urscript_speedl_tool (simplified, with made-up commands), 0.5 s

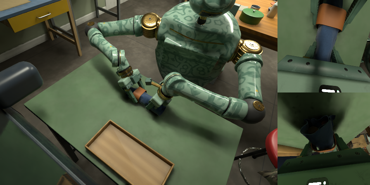R 47 637 518, 52 76 -39, 60 0 80, 66. L 105 644 476, -31 93 22, 59 1 81, 46. Base. Camera 1505, 5 76 64, 100 -7 0

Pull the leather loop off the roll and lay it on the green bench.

right: speedl(in_tool([-0.055, 0.000, 0.047, 0.00, 0.00, 0.00]), a=5)
right: rq_move(117)
left: speedl(in_tool([0.000, 0.000, 0.000, 0.00, 0.00, 0.00]), a=5)
left: rq_move(151)
set_base([0.000, 0.000, 0.000])
